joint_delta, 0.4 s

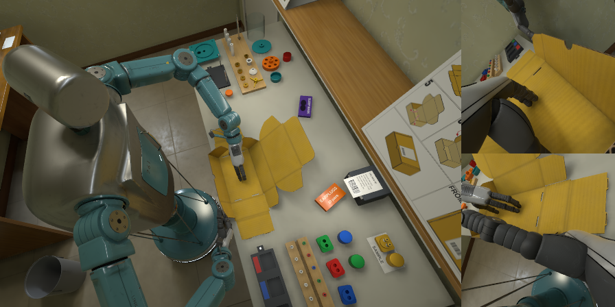R joints 24 79 -65 113 128 -37 20, 252 -209 79, -50 83 -25, 69 21 -69, 96, tips 116 11 65, 23 120 118, 4 123 122. L joints 77 23 -110 87 99 -29 -40, 416 4 15, 1 -3 -100, 2 100 -3, 96, tips 15 11 122, 21 -106 124, 4 -107 125. Torso joints 341. Base. Camera 388 -440 993, 1 47 -88, 96 -26 -13

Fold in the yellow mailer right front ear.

R627425476473417443653501t500500500i500500500m500500500 L498488491486494496513492t502496501i500500500m498501501 T499
